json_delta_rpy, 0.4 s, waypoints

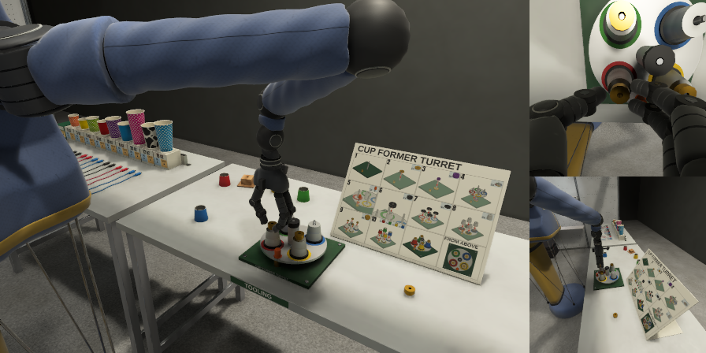R 571 -390 126, 0 0 -100, -4 -100 0, 31, tips 0 -27 176, 15 26 178, -15 26 178. Base. Camera -248 -944 710, 75 53 -40, 57 -82 -2

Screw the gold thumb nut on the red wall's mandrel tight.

{"arm": {"position": {"x": -2.2, "y": -0.6, "z": -0.1}, "rotation": {"roll": -0.3, "pitch": 0.0, "yaw": 44.4}, "grip": 0.21, "thumb": {"thumb_x": 0.0, "thumb_y": -0.1, "thumb_z": 0.0}, "index": {"index_x": 0.0, "index_y": 0.0, "index_z": -0.1}, "middle": {"middle_x": 0.0, "middle_y": 0.1, "middle_z": 0.4}}}
